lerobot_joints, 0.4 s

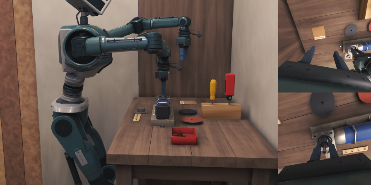R joints 94 3 -104 83 -84 76 -95, 435 61 112, 0 2 -100, -10 -100 -2, 24. L joints 112 33 -109 65 110 -92 2, 572 246 278, 0 -1 -100, -47 -88 0, 62. Torso joints 434. Base. Camera 261 -1748 448, 2 98 -18, 100 -2 0
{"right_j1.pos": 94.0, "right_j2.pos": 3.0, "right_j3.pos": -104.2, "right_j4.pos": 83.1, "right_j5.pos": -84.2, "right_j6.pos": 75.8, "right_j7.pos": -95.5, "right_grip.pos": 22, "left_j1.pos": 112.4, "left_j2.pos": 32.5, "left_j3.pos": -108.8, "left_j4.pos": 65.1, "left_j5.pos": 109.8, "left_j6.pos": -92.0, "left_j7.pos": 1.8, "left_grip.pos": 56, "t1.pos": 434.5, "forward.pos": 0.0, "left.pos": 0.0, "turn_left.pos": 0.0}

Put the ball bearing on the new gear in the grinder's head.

{"right_j1.pos": 93.2, "right_j2.pos": 2.6, "right_j3.pos": -105.3, "right_j4.pos": 82.4, "right_j5.pos": -84.4, "right_j6.pos": 74.8, "right_j7.pos": -95.8, "right_grip.pos": 0, "left_j1.pos": 112.2, "left_j2.pos": 32.3, "left_j3.pos": -108.8, "left_j4.pos": 64.4, "left_j5.pos": 109.9, "left_j6.pos": -92.1, "left_j7.pos": 1.4, "left_grip.pos": 56, "t1.pos": 433.8, "forward.pos": 0.1, "left.pos": 0.0, "turn_left.pos": 0.0}
